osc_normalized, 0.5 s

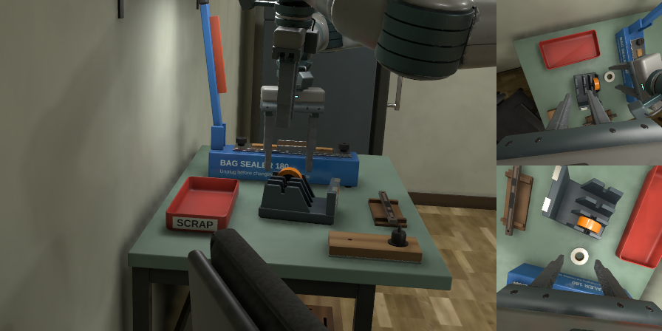R 568 -74 64, 0 1 -100, 100 5 0, 76. L 594 99 202, 2 -14 -99, -20 -97 14, 38. Base. Camera 677 1210 412, -2 -96 -26, -100 1 4

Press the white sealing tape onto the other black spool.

[-0.002, 0.012, -0.266, -0.002, 0.001, 0.014, -0.19, 0.000, 0.000, 0.000, 0.000, 0.000, 0.000, 0.40, 0.000, 0.000, 0.000]
